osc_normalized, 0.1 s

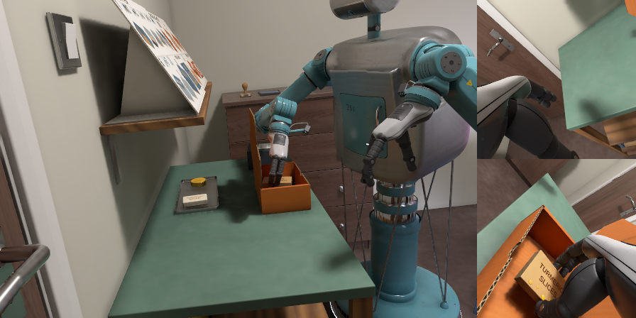R 465 -14 821, 20 -11 -97, 55 84 2, 49, tips 15 14 124, 21 78 125, 4 78 125. L 419 382 942, 0 0 -100, -100 0 0, 96, tips 15 12 123, 21 -106 124, 4 -106 125. Base. Camera 959 908 1205, -37 -89 -28, -91 41 -9

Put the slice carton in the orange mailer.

[-0.011, -0.002, -0.053, 0.001, 0.013, 0.000, 0.28, 0.000, 0.000, 0.000, 0.000, 0.000, 0.000, 0.000, 0.000, 0.000, 0.000, 0.000, 0.000, 0.000, 0.000, 0.000, -1.00, 0.000, 0.000, 0.000, 0.000, 0.000, 0.000, 0.000, 0.000, 0.000, 0.000, 0.000, 0.000]
